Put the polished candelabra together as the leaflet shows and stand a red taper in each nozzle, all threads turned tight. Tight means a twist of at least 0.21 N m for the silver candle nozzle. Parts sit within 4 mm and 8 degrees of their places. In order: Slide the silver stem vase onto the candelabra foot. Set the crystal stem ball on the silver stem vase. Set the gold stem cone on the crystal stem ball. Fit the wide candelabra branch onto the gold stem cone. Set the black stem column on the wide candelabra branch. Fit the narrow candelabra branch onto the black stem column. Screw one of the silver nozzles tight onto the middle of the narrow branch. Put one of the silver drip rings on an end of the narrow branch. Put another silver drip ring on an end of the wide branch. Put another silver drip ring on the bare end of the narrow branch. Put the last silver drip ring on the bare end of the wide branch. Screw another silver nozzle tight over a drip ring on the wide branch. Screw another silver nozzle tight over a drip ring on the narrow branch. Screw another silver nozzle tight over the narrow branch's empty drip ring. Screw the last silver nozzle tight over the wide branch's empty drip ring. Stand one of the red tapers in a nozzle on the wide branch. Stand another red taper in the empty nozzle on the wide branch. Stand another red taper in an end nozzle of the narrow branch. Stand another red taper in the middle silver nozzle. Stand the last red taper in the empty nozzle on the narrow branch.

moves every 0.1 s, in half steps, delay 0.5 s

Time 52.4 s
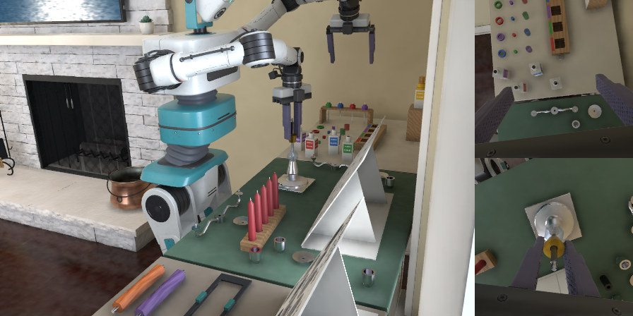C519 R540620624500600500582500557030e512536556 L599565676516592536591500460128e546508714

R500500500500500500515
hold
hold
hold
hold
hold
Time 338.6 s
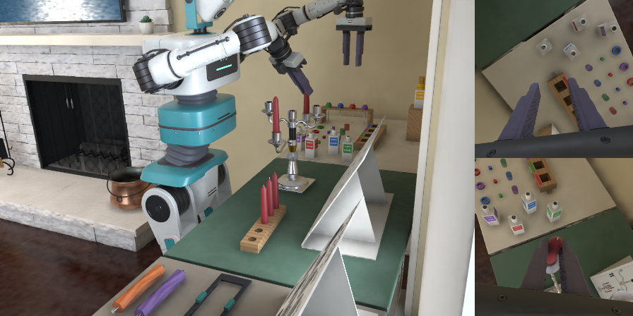C519 R557587652550579535556501417016e509527555 L604571695500600500434500575044e546531733

R500504500500500500515
hold
hold
hold
hold
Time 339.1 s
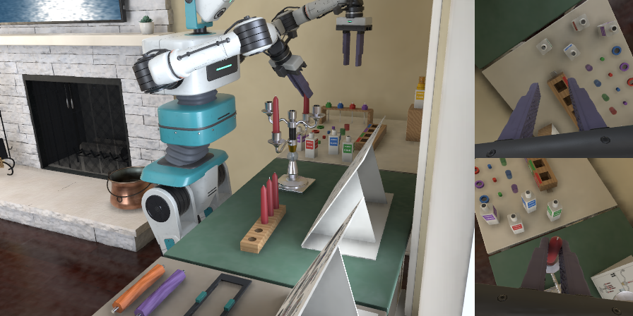C519 R557589652550579535556500417016e509528555 L604571695500600500434500575044e546531733

hold
hold
hold
R488480493
R475462481500500500508
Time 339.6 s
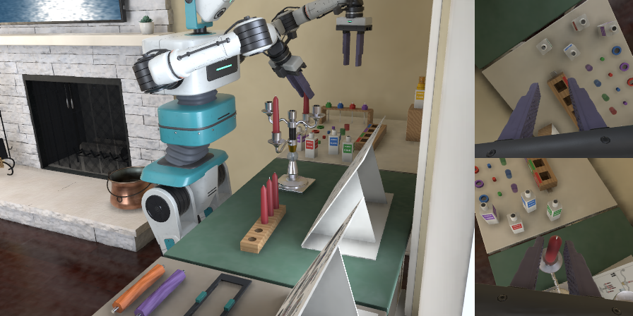C519 R557589652550579535556500417031e509528555 L604571695500600500434500575044e546531733

R464450466497500504500
R458446453494500507500
R452450436494500510500
R450456422492500511500
R450462413493500512500
R449470411491500513500
R450478408491500513500
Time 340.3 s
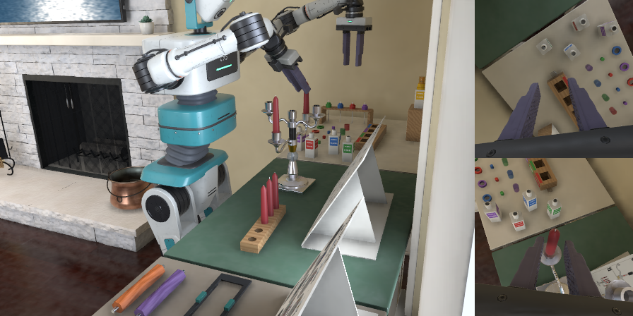C519 R552582648550580534556500417031e506524551 L604571695500600500434500575044e546531733

R451484406491500513500
R452494403491500513500
R454502402491500513500
R458510401491500513500e441520440
R459520400489500514500e438522443
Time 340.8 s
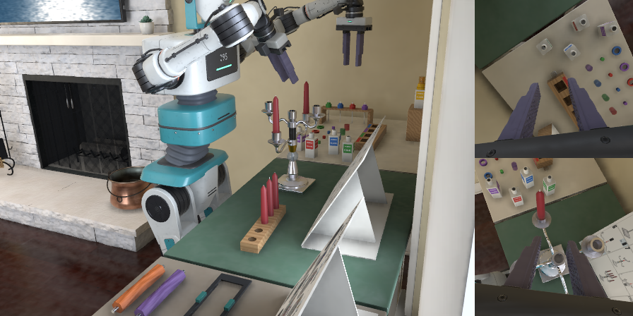C519 R538570627542586529556500417039e496519534 L604571695500600500434500575044e546531733

R463530403489500514500e440528449
R466538405491500513500
R470548408491500513500
R472556412491500513500
R476564416491500513500
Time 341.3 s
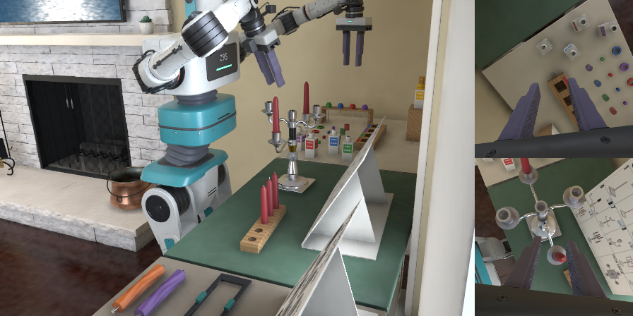C519 R525569601532592522556500417039e480523516 L604571695500600500434500575044e546531733

R483570422491500513500
R486576429491500513500
R489580434490500511500
R493586439490500511500e475530490
R496588444492500511500
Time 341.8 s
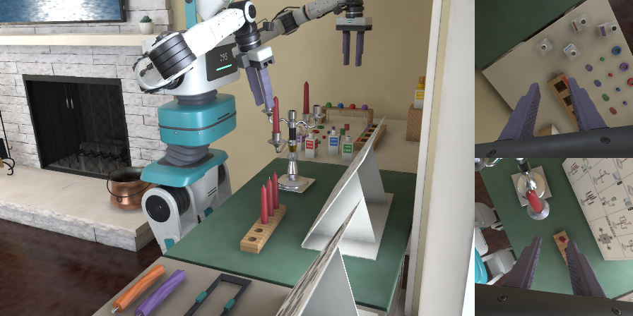C519 R516580575521597515557500418039e463533503 L604571695500600500434500575044e546531733

R499588452492500511500
R502586457492502511500
R504570471493500508500
R505548482494500505500
R502524490
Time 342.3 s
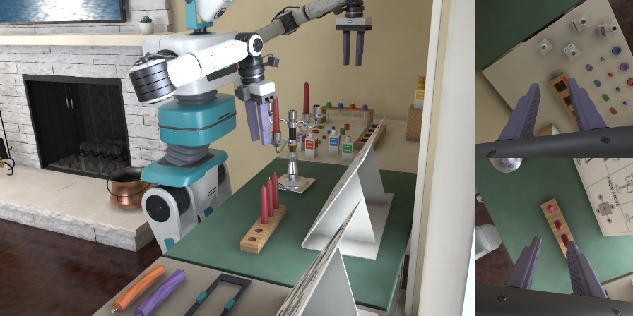C519 R512602555509599507557501418039e453545499 L604571695500600500434500575044e546531733

hold
hold
hold
hold
hold
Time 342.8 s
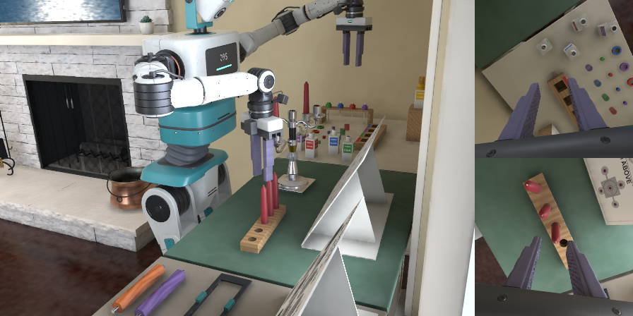C519 R513623545500600500557501418039e454552498 L604571695500600500434500575044e546531733

hold
R501498502
hold
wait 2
R502524499
R502548499
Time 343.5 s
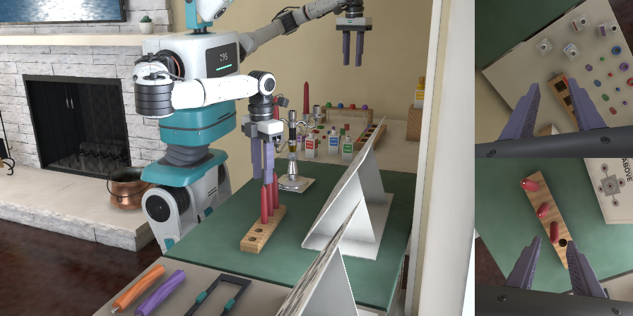C519 R513624545500600500556500417039e454553498 L604571695500600500434500575044e546531733

R502558499
R500558500e503516501
R500552500
R500544500
R500526500
hold
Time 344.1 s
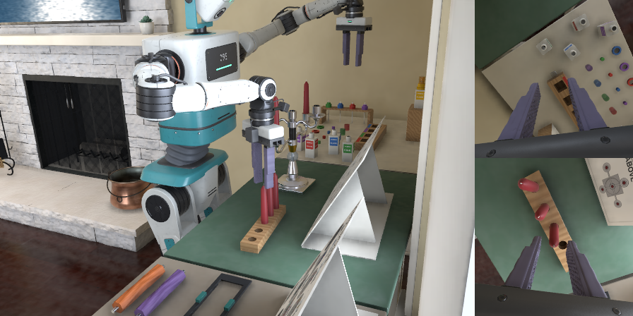C519 R513629545500600500556500417039e455555499 L604571695500600500434500575044e546531733

hold
R500498500500500500474
hold
hold
hold
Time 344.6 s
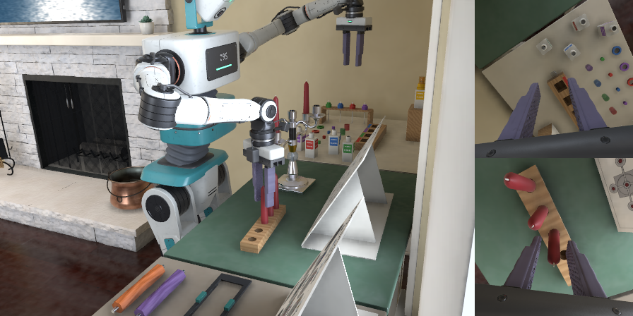C519 R513641545499600500556500417039e456559499 L604571695500600500434500575044e546531733

hold
hold
R500500500500500500495
hold
hold
R500476500
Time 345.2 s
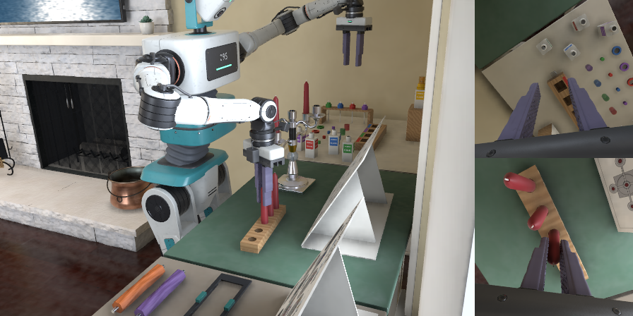C519 R513641545499600500556500417017e456559499 L604571695500600500434500575044e546531733

R500450500
R500426500
R503410501
R508400503
R512398507e515456504
R522402518e531454510
R531406528e545456516
R538412539e555454523
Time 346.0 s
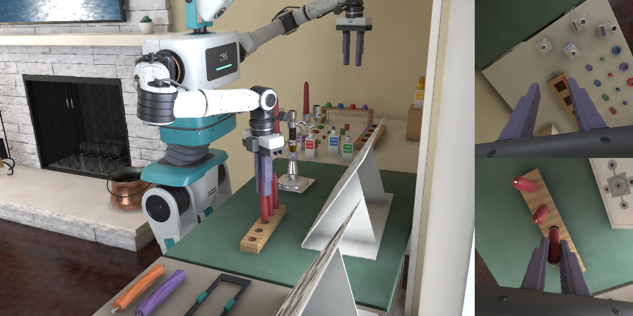C519 R513631545500600500556500417017e455555499 L604571695500600500434500575044e546531733

R541420549e564454532
R545428558e569460538
R549434566
R549442572
R549448576
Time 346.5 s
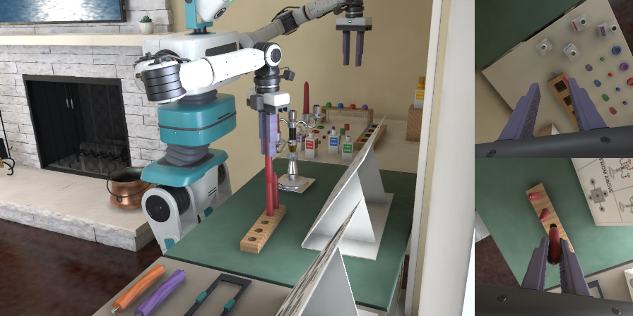C519 R518603549500600500556500417017e461544501 L604571695500600500434500575044e546531733

R550452578e562460566
R551456580e549446572
R550460583e546450578
R551462584e547468582
R551466584e545476587
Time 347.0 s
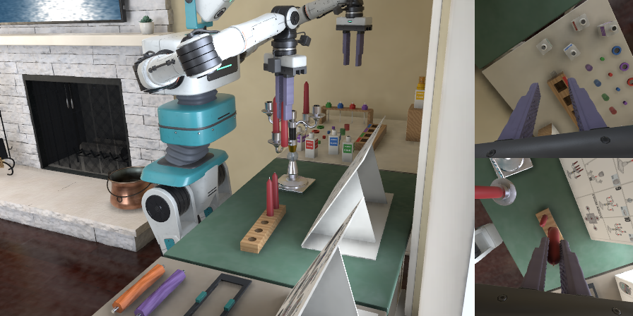C519 R531584565499600500556500417017e481532513 L604571695500600500434500575044e546531733

R550470587
R547476586
R546482582
R537492564
R525502544
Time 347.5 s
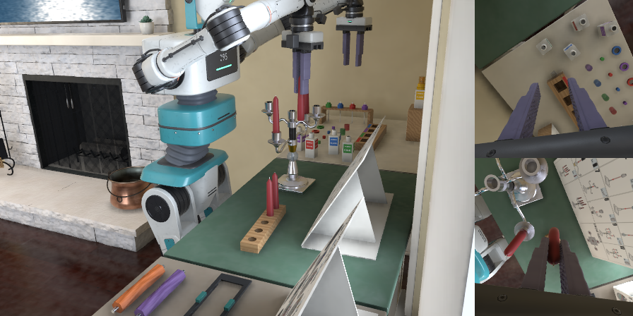C519 R545571588499600500556500417017e496520534 L604571695500600500434500575044e546531733

R512504521
R504502505
hold
hold
hold
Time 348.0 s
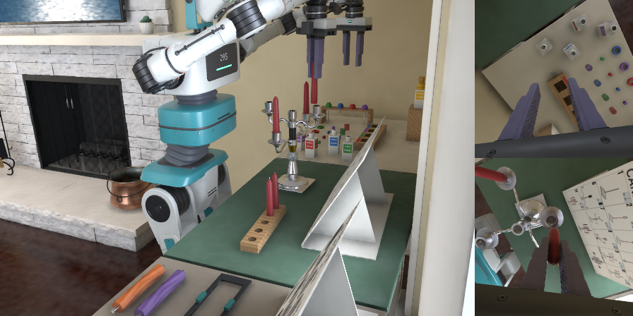C519 R557566611499600500556500417017e506517560 L604571695500600500434500575044e546531733

R501504502
R499508503
R499510503
R501510502
R500510500
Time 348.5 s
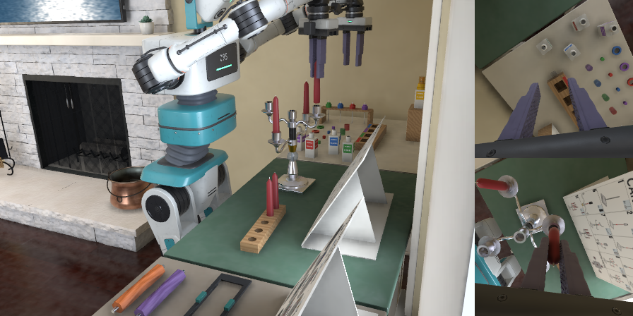C519 R559566613499600500556500417017e507518563 L604571695500600500434500575044e546531733

R500510500
R500510500
R500510500
R500510500
R500510500
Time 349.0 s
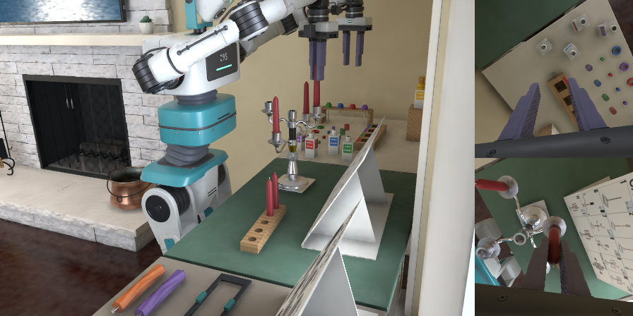C519 R559569614499600500556500417017e507519563 L604571695500600500434500575044e546531733

R500510500
R500510500
R500510500
R499510498
hold
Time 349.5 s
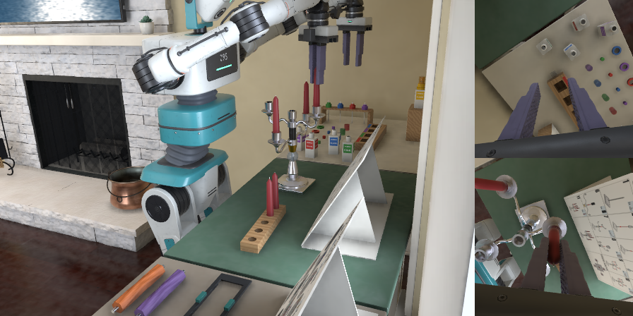C519 R559571614499600500556500417017e507520562 L604571695500600500434500575044e546531733

hold
hold
hold
hold
R500502500
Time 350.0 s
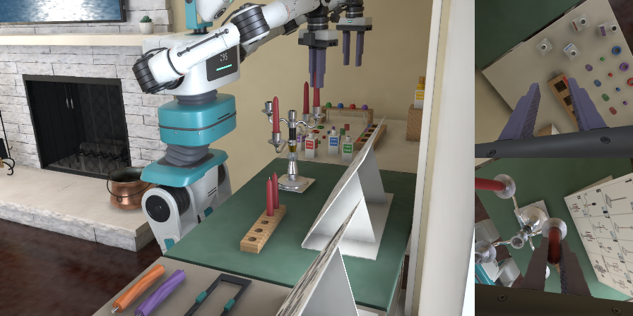C519 R559574614500600500556500417017e508521561 L604571695500600500434500575044e546531733

hold
hold
R500502500500500500515
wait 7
R500478500
R500452500
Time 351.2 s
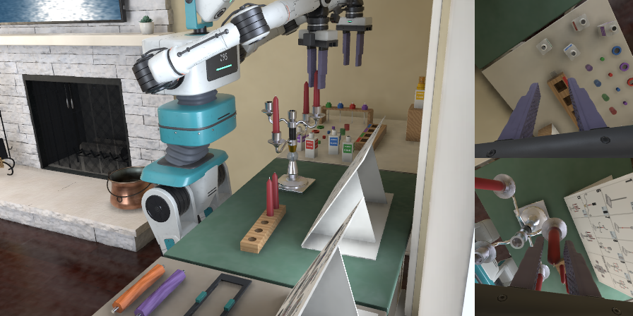C519 R559574614500600500556500417032e508521561 L604571695500600500434500575044e546531733

R498438501
R497434499500500500508
R487448491e481466502
R470468479e473464471
R450492455
R437514437
R435532427
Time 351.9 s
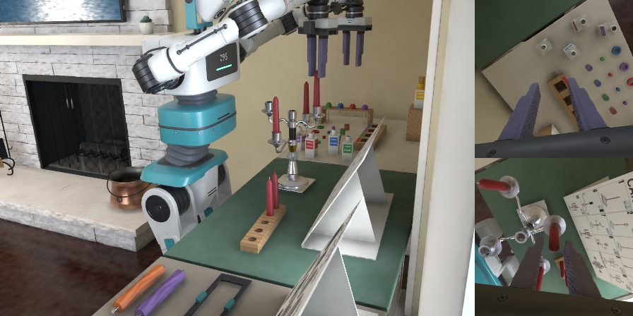C519 R559564614500600500556500417032e507518563 L604571695500600500434500575044e546531733

R438544425
R445554426
R449560429
R453566429
R456570430
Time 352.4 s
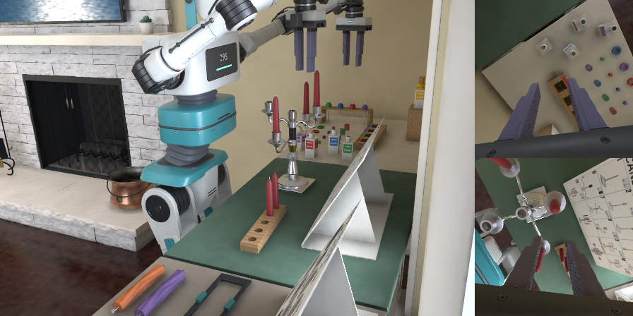C519 R547560603500600500556500417040e499511551 L604571695500600500434500575044e546531733

R460574435e452536436
R464576437
R466578441
R468582442
R473588447
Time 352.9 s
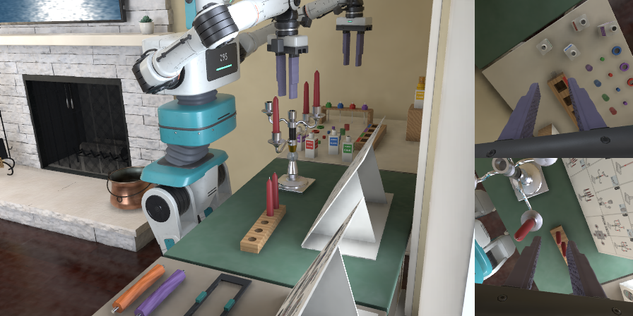C519 R532577582500600500556500417040e488519525 L604571695500600500434500575044e546531733

R475590452
R480592458
R485590467
R491574480
R496552491
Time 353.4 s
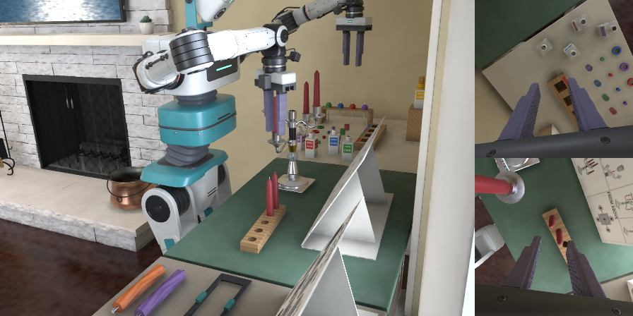C519 R522599566500600500556500417040e475531510 L604571695500600500434500575044e546531733

R498526496
hold
hold
hold
hold
